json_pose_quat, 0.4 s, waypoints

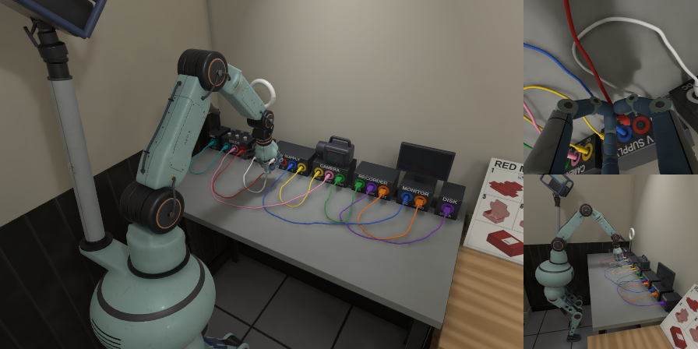R 530 -9 61, 20 0 -98, 91 37 19, 0, tips 0 -3 131, 9 7 132, -7 3 131. Base. Camera -443 -614 786, 70 46 -54, 53 -85 -4
{"arm": {"position": [0.530, -0.009, 0.061], "rotation": [0.085, 0.557, 0.824, 0.056], "gripper": 0.000, "thumb": [0.000, -0.003, 0.131], "index": [0.009, 0.007, 0.132], "middle": [-0.007, 0.003, 0.131]}, "base": [0.000, 0.000, 0.000]}

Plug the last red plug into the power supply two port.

{"arm": {"position": [0.542, -0.010, 0.034], "rotation": [0.087, 0.557, 0.824, 0.059], "gripper": 0.013, "thumb": [0.000, 0.013, 0.118], "index": [-0.012, -0.007, 0.111], "middle": [0.014, -0.007, 0.110]}}
